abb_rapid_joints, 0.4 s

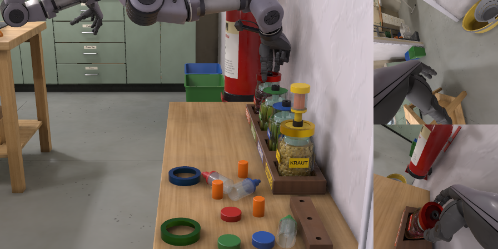R joints 24 37 69 62 -73 -52, 541 -491 146, -1 0 -100, 80 60 -1, 66, tips 15 7 124, 24 88 125, 5 89 125, -12 42 56, -28 40 51. L joints -16 15 124 -20 -101 -1, 274 436 180, -48 48 -73, -87 -29 39, 96, tips 15 12 123, 26 -105 124, 5 -106 125, -16 -106 122, -40 -102 103. Torso joints 738. Base. Camera -376 -1706 507, 44 84 -33, 88 -47 0
T_ROB_R: MoveAbsJ [23.6,36.9,69.2,62.1,-73.2,-51.6], vmax, fine, tool0;
T_ROB_R: g_MoveTo 65.9;
T_ROB_R: Set_thumb [15.4,7.5,124.5];
T_ROB_R: Set_index [24.3,88.2,125.4];
T_ROB_R: Set_middle [5.0,88.6,125.2];
T_ROB_R: Set_ring [-11.7,42.4,56.4];
T_ROB_R: Set_little [-27.6,39.5,51.3];
T_ROB_L: MoveAbsJ [-15.9,15.2,124.4,-20.1,-101.3,-1.0], vmax, fine, tool0;
T_ROB_L: g_MoveTo 96.0;
T_ROB_L: Set_thumb [15.0,12.0,123.1];
T_ROB_L: Set_index [25.9,-105.4,124.4];
T_ROB_L: Set_middle [5.0,-106.2,125.3];
T_ROB_L: Set_ring [-16.1,-106.4,121.7];
T_ROB_L: Set_little [-39.7,-102.0,103.2];
Set_torso [738.3];
Set_base [0.0,0.0,0.0];

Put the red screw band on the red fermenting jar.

T_ROB_R: MoveAbsJ [11.4,29.2,86.2,19.8,-62.2,15.5], vmax, fine, tool0;
T_ROB_R: g_MoveTo 51.0;
T_ROB_R: Set_thumb [16.8,28.8,122.4];
T_ROB_R: Set_index [23.2,76.8,125.5];
T_ROB_R: Set_middle [5.0,77.8,124.2];
T_ROB_R: Set_ring [-11.5,41.6,56.9];
T_ROB_R: Set_little [-27.4,39.6,51.2];
T_ROB_L: MoveAbsJ [-15.9,15.2,124.5,-20.2,-101.3,-1.1], vmax, fine, tool0;
Set_base [0.0,-0.1,0.0];
